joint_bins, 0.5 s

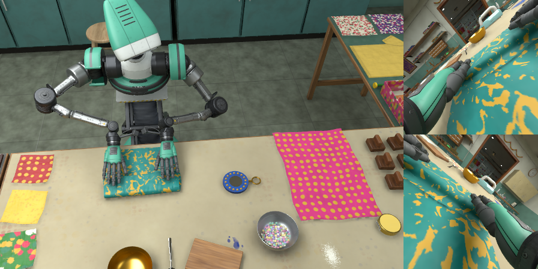R joints 103 46 -109 121 19 -70 96, 572 -102 849, 38 -1 -92, 92 0 38, 30, tips 55 104 74, 27 143 97, 4 154 101, -18 145 98, -40 122 85. L joints 46 40 -48 123 4 -76 58, 566 113 850, 38 0 -92, -92 0 -38, 30, tips 55 -104 74, 27 -144 97, 4 -153 102, -18 -145 97, -40 -123 85. Torso joints 176. Base. Camera 1607 158 2270, -66 8 -75, 10 99 1

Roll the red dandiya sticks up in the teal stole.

130 127 125 126 128 130 130 78 128 128 128 128 128 128 128 128 128 128 128 128 128 128 128 128 128 128 126 128 130 128 78 128 128 128 128 128 128 128 128 128 128 128 128 128 128 128 128 128 128 128
